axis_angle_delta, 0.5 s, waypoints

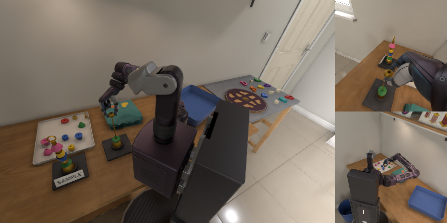R 330 -71 218, -40 29 -87, 58 81 0, 11, tips 13 23 105, 13 54 105, 6 38 53, -8 36 48, -18 35 43. Base. Camera -62 280 656, 28 -72 -63, -90 -43 10

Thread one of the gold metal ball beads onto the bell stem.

position: -0.6 0.5 -0.8; gripper: 0.0; thumb: 0.0 0.8 -0.2; index: 0.1 -0.8 -0.2; ring: 0.0 -0.1 0.0; little: 0.0 0.0 0.0
base: 0.0 0.0 0.0
